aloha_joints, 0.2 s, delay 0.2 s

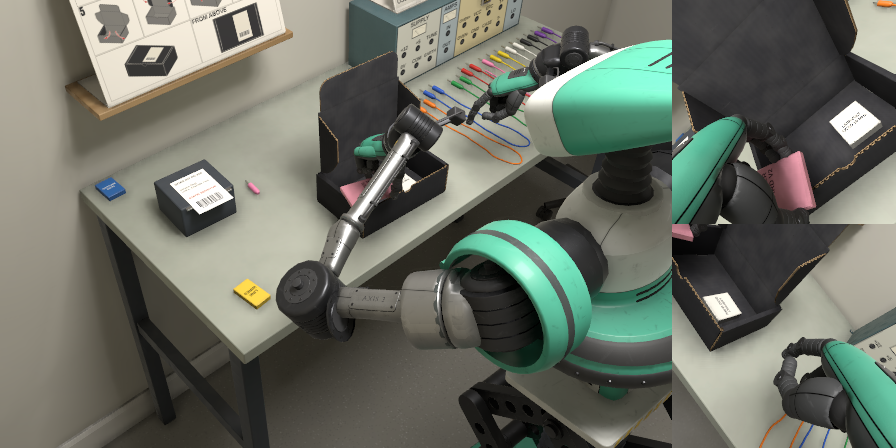R joints 37 77 -19 126 77 -70 16, 460 -263 982, 0 -1 -100, 91 42 -1, 0, tips 33 78 94, 29 109 121, 5 40 64, -10 37 59, -22 37 54. L joints 68 29 -58 117 37 -100 60, 490 29 962, 0 0 -100, -100 9 0, 54, tips 14 -11 124, 23 -79 125, 6 -82 125, -10 -42 56, -22 -41 51. Torso joints 229. Base. Camera -300 767 1862, 57 -45 -68, -62 -78 0
[1.181, 0.499, -1.004, 2.043, 0.639, -1.740, 1.051, 0.57, 0.014, -0.011, 0.124, 0.023, -0.079, 0.125, 0.006, -0.082, 0.125, -0.010, -0.042, 0.056, -0.022, -0.041, 0.051, 0.640, 1.339, -0.324, 2.191, 1.337, -1.222, 0.273, 0.00, 0.033, 0.078, 0.094, 0.029, 0.109, 0.121, 0.005, 0.040, 0.064, -0.010, 0.037, 0.059, -0.022, 0.037, 0.054, 0.229, 0.000, 0.000, 0.000]

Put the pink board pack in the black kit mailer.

[1.248, 0.273, -1.094, 1.873, 0.503, -1.921, 1.317, 0.42, 0.015, -0.024, 0.123, 0.023, -0.071, 0.125, 0.006, -0.076, 0.124, -0.010, -0.043, 0.056, -0.021, -0.041, 0.051, 0.641, 1.340, -0.322, 2.193, 1.340, -1.223, 0.274, 0.00, 0.033, 0.078, 0.094, 0.029, 0.110, 0.121, 0.005, 0.041, 0.064, -0.010, 0.037, 0.059, -0.022, 0.037, 0.055, 0.229, 0.000, 0.000, 0.000]
